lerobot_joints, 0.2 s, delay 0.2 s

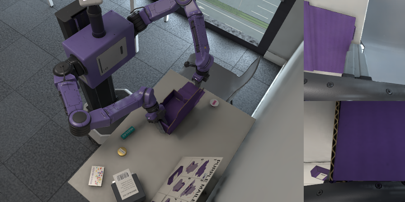R joints 95 31 77 113 -104 -95 114, 547 -65 25, 66 -7 -74, -4 99 -13, 25. L joints 137 41 27 103 -39 -69 56, 503 281 12, 1 -1 -100, -6 100 -1, 0. Torso joints 615. Base. Camera 868 -528 1230, -34 39 -86, 74 67 1
{"right_j1.pos": 95.1, "right_j2.pos": 30.9, "right_j3.pos": 76.7, "right_j4.pos": 112.7, "right_j5.pos": -103.8, "right_j6.pos": -95.5, "right_j7.pos": 113.7, "right_grip.pos": 26, "left_j1.pos": 136.7, "left_j2.pos": 41.0, "left_j3.pos": 26.7, "left_j4.pos": 103.0, "left_j5.pos": -39.5, "left_j6.pos": -69.1, "left_j7.pos": 56.1, "left_grip.pos": 0, "t1.pos": 614.6, "forward.pos": 0.0, "left.pos": 0.0, "turn_left.pos": 0.0}

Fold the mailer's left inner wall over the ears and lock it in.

{"right_j1.pos": 94.1, "right_j2.pos": 30.5, "right_j3.pos": 75.5, "right_j4.pos": 112.4, "right_j5.pos": -106.9, "right_j6.pos": -95.1, "right_j7.pos": 115.0, "right_grip.pos": 26, "left_j1.pos": 137.5, "left_j2.pos": 47.6, "left_j3.pos": 29.8, "left_j4.pos": 102.2, "left_j5.pos": -33.5, "left_j6.pos": -70.6, "left_j7.pos": 50.6, "left_grip.pos": 0, "t1.pos": 613.7, "forward.pos": 0.0, "left.pos": 0.0, "turn_left.pos": 0.0}
